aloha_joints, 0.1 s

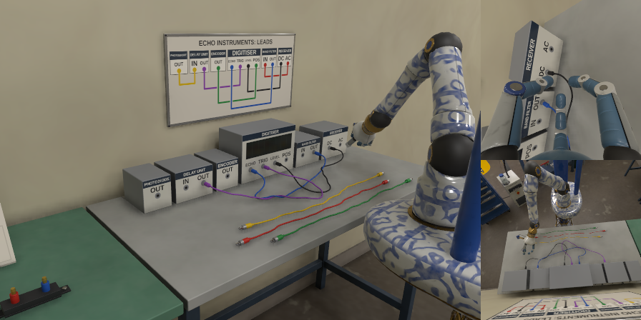R joints 54 38 24 112 18 -24 149, 585 -362 980, 68 -46 -57, -50 28 -82, 29, tips 0 -22 146, 19 11 146, -20 11 146. Torso joints 567. Base. Camera -330 1025 1435, 72 -61 -33, -64 -77 2
[0.941, 0.670, 0.410, 1.948, 0.309, -0.425, 2.597, 0.20, 0.000, -0.022, 0.146, 0.019, 0.011, 0.146, -0.020, 0.011, 0.146, 0.567, 0.000, 0.000, 0.000]

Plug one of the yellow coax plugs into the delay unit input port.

[0.780, 0.612, 0.296, 2.025, 0.593, -0.525, 2.564, 0.21, 0.000, -0.023, 0.146, 0.020, 0.011, 0.146, -0.019, 0.011, 0.146, 0.567, 0.000, 0.000, 0.000]
